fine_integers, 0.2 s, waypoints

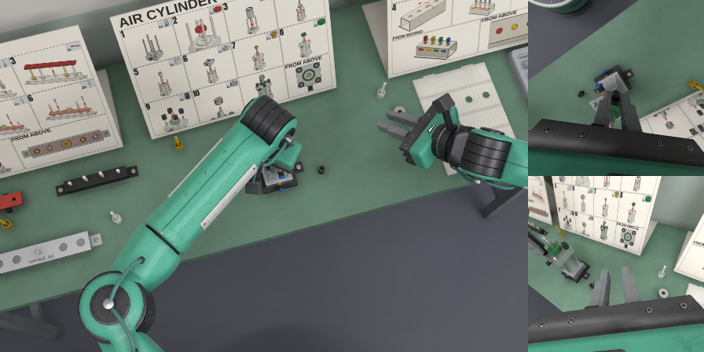R 683 -186 190, 67 48 -57, 58 -81 0, 19. L 681 50 149, 0 -1 -100, 68 74 0, 15. Camera 291 169 1373, 29 -8 -95, -28 -96 0
68274,-18571,19021,-24346,-7799,-12805,1854,68059,5045,14874,11416,29234,-94,1500

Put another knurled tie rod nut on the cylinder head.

68362,-18555,18964,-24357,-7807,-12798,1854,68238,5132,14650,11404,29239,-76,2857
